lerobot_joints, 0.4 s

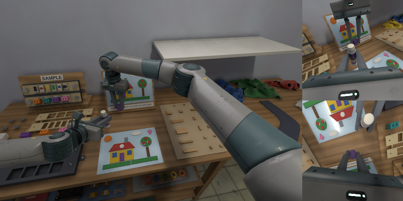R joints 88 3 -87 62 -93 92 -94, 705 44 920, -1 0 -100, 46 89 0, 28. L joints 75 49 -99 134 3 -60 -96, 622 108 931, 80 -41 -43, -46 -89 -1, 27. Torso joints 669. Base. Head -12 39. Camera 140 -16 1405, 76 -16 -63, -21 -98 0
{"right_j1.pos": 88.3, "right_j2.pos": 2.9, "right_j3.pos": -87.1, "right_j4.pos": 61.9, "right_j5.pos": -92.7, "right_j6.pos": 91.8, "right_j7.pos": -93.6, "right_grip.pos": 22, "left_j1.pos": 75.3, "left_j2.pos": 49.2, "left_j3.pos": -99.4, "left_j4.pos": 134.0, "left_j5.pos": 3.5, "left_j6.pos": -59.8, "left_j7.pos": -96.4, "left_grip.pos": 21, "t1.pos": 668.8, "forward.pos": 0.0, "left.pos": 0.0, "turn_left.pos": 0.0, "pan.pos": -11.9, "tilt.pos": 39.0}

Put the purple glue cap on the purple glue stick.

{"right_j1.pos": 90.2, "right_j2.pos": -0.5, "right_j3.pos": -86.6, "right_j4.pos": 50.2, "right_j5.pos": -92.1, "right_j6.pos": 92.9, "right_j7.pos": -101.8, "right_grip.pos": 0, "left_j1.pos": 76.8, "left_j2.pos": 32.5, "left_j3.pos": -97.9, "left_j4.pos": 121.2, "left_j5.pos": 7.3, "left_j6.pos": -63.3, "left_j7.pos": -95.6, "left_grip.pos": 0, "t1.pos": 669.6, "forward.pos": 0.0, "left.pos": 0.0, "turn_left.pos": 0.0, "pan.pos": -11.9, "tilt.pos": 38.9}
